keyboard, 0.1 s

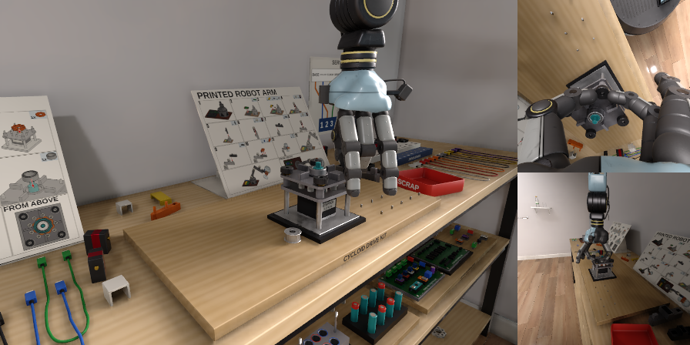R 170 163 569, 0 100 0, 8 0 -100, 16, tips 0 -23 159, 30 94 177, 0 16 161, -30 95 176. Camera 293, 0 29 96, 100 1 0

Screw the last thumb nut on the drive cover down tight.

> x15 thumb 0 -4 3 middle 0 6 6
